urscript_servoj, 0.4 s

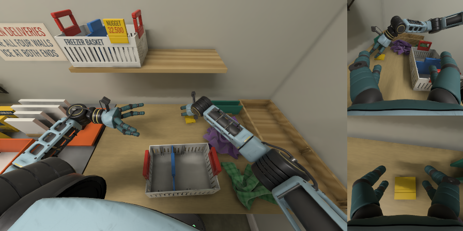R joints 61 -1 -70 61 34 -58 123, 625 108 58, 56 31 -77, 48 -88 0, 77, tips 19 -46 131, 19 47 131, -19 47 131, -19 -47 131. L joints -39 47 38 120 -44 70 -161, 363 270 203, 36 -92 -14, -92 -38 13, 112, tips 19 77 126, 19 -77 126, -19 -63 132, -19 63 131. Torso joints 691. Base. Head 20 48. Camera 127 30 569, 62 23 -75, 35 -94 0
servoj([1.0588, -0.0236, -1.2178, 1.0701, 0.5900, -1.0064, 2.1555]) # right
rq_move(79) # right
set_thumb([0.019, -0.046, 0.131]) # right
set_index([0.019, 0.047, 0.131]) # right
set_middle([-0.019, 0.047, 0.131]) # right
set_ring([-0.019, -0.047, 0.131]) # right
servoj([-0.6835, 0.8285, 0.6576, 2.0923, -0.7685, 1.2194, -2.8180]) # left
rq_move(0) # left
set_thumb([0.019, 0.077, 0.126]) # left
set_index([0.019, -0.077, 0.126]) # left
set_middle([-0.019, -0.063, 0.132]) # left
set_ring([-0.019, 0.063, 0.131]) # left
set_torso([0.691])
set_base([0.000, 0.000, 0.0000])
set_head([0.3550, 0.8398])

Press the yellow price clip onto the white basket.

servoj([1.0555, -0.0545, -1.2190, 1.0003, 0.5855, -0.9624, 2.1377]) # right
set_thumb([0.019, -0.047, 0.131]) # right
set_middle([-0.019, 0.047, 0.132]) # right
set_index([0.019, -0.077, 0.125]) # left
set_ring([-0.019, 0.063, 0.132]) # left
set_base([0.000, 0.000, -0.0002])
set_head([0.3554, 0.8414])
